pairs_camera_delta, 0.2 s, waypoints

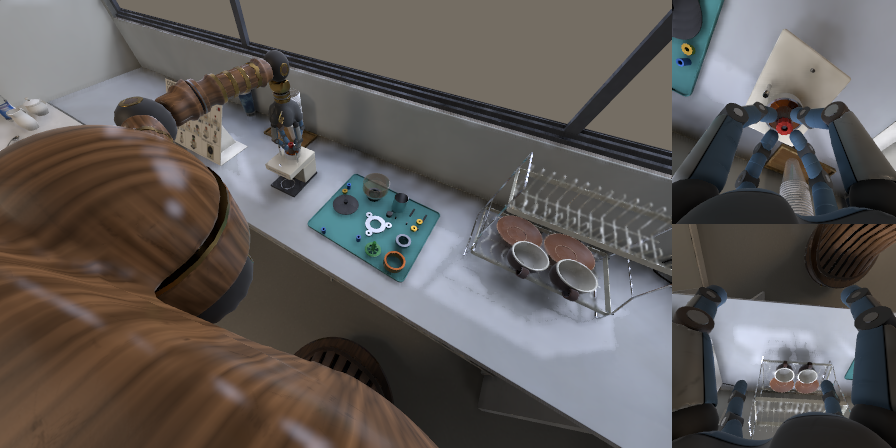R 574 258 245, 0 57 82, -30 -78 55, 195, tips 0 -110 179, 109 0 179, 0 109 179, -109 0 179. L -189 -338 940, 0 57 82, -71 58 -40, 33, tips 0 26 179, 27 0 179, 0 -26 179, -26 0 179. Base. Camera 1652, 0 -57 -82

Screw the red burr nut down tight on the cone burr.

R: position x=+0 y=+0 z=+0 middle middle_x=+0 middle_y=+0 middle_z=+0 ring ring_x=+0 ring_y=+0 ring_z=+0 | L: position x=-1 y=+0 z=+0 rotation rx=-0.1 ry=-13.4 rz=-19.3 grip=-7 thumb thumb_x=+0 thumb_y=-4 thumb_z=+0 index index_x=-4 index_y=+0 index_z=+0 middle middle_x=+0 middle_y=+4 middle_z=+0 ring ring_x=+5 ring_y=+0 ring_z=+0 | base forward=+0 left=+0 turn_left=+0.0
